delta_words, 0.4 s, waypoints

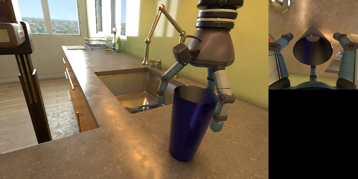R 137 145 268, 0 100 0, -19 0 98, 121, tips 0 -68 147, 59 34 147, -59 34 147. Camera 1197, 2 40 92, 100 -5 0

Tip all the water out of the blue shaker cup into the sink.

R left 4 near 4 close 12t500506500i495497500m505497500
